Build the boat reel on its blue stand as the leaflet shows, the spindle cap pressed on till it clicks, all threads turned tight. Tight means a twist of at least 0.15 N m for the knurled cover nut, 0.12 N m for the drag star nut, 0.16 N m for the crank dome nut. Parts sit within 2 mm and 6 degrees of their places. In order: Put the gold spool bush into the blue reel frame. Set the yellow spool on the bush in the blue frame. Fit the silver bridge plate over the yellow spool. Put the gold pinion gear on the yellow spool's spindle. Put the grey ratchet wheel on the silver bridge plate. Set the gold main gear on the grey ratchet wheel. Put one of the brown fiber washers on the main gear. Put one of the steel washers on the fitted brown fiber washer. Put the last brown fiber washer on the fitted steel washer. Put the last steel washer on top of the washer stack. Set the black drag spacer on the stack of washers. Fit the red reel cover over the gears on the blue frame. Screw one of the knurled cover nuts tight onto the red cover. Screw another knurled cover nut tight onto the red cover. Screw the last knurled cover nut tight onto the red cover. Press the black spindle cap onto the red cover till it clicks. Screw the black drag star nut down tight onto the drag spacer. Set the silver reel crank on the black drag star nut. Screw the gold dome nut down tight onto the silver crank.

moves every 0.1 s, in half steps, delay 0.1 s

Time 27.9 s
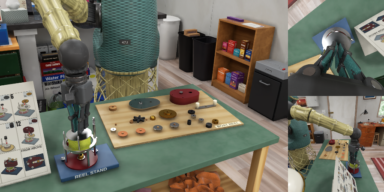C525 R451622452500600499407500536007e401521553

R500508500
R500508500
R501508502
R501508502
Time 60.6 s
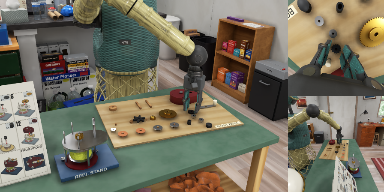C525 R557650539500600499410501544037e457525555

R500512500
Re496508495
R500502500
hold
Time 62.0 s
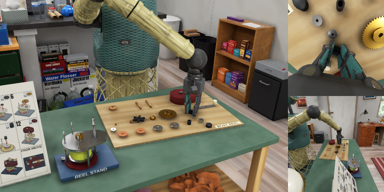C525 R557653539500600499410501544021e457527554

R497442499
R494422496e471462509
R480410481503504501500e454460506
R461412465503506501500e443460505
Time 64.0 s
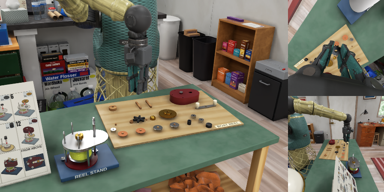C525 R494602484500600500419500558021e403513556

R421484427500506500500e473518495
R419490428500506500500e477522493
R418502426499504503500e480528492
R422514429498504501500e485532487
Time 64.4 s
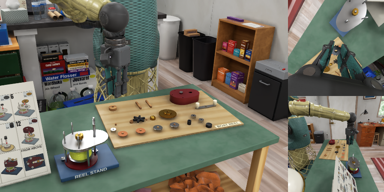C525 R477599469501600501421500562021e397517556

R437538441498506501500e489536485
R455554457e492538484
R476552478498502501500
R492536493498502501500
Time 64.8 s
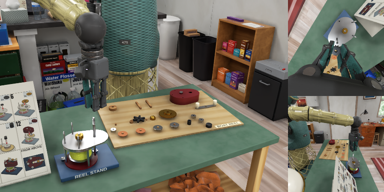C525 R462606456500600500424500565021e394525552

R500516500
hold
hold
R500500500
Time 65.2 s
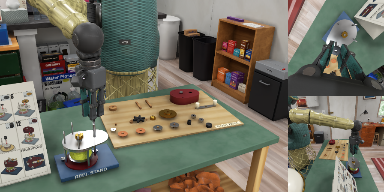C525 R461611455500600499424500565021e394527552

hold
R501502502
hold
R501504502
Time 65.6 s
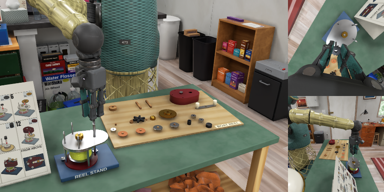C525 R461611455500600500424500565021e394527552

R500506500
R502506499
R502504499
R501504502
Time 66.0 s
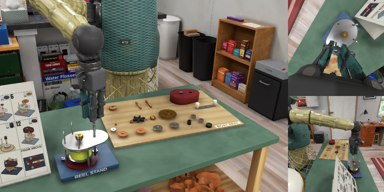C525 R461613455500600500424500565021e394528551

R501504502
R500504500
R500504500
R500506500
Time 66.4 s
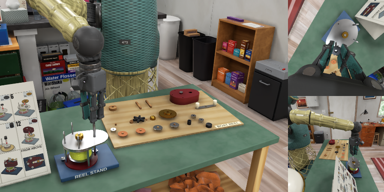C525 R461614455500600500424500565021e394528551

R501508502
R503510501
R502510499
R500510500
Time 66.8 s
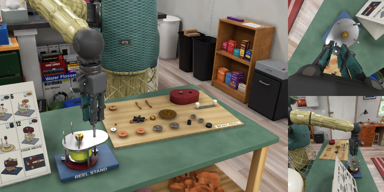C525 R461615455500600500424500565021e394529551

R500512500
R501512502
R501510502
R500510500e496510497
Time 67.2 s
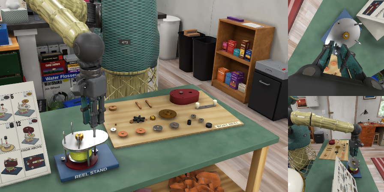C525 R461618455500600500424500565021e394530551

R500510500e496512497
R500514500
R502500499
hold
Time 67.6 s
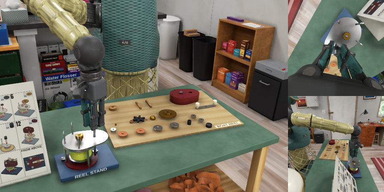C525 R461620455500600500424500565021e394531550

hold
hold
R500500500
hold
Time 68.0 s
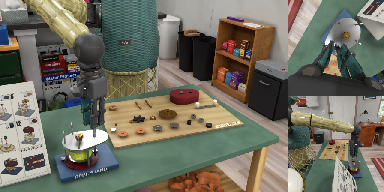C525 R461619455500600500424500565021e394531550

hold
R500500500
R500504500
hold
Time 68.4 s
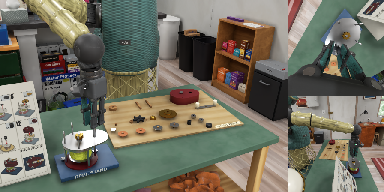C525 R461619455500600500424500565021e394531550

R501502502
R500502500
R500504500
R500506500
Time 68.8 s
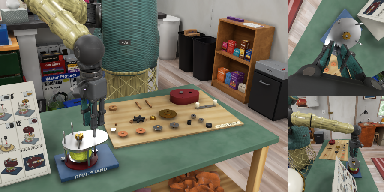C525 R461620455500600500424500565021e394531550

R501508502
R501510502
R500510500
R500510500
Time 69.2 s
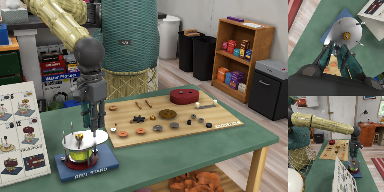C525 R461622455500600499424500565021e394532550

R500510500
R500510500
R501510502
R501510502
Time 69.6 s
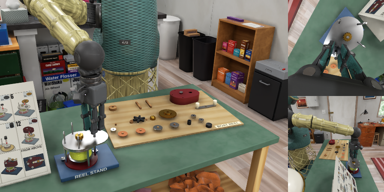C525 R461624455500600500424500565021e394533550

R500510500
R502510499
R502510499
R501510502
